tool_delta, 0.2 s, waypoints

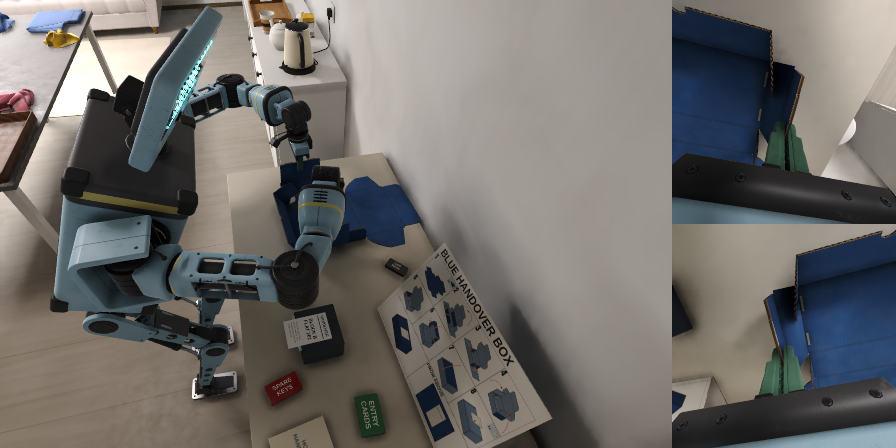R -6 864 729, 1 100 -2, -30 2 95, 2. L -104 865 1032, 0 100 2, -31 -2 95, 2. Base. Camera 997, 2 75 66, 100 -3 0

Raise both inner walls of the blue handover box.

R499487519498500500498 L500514518502500500498 B500500500
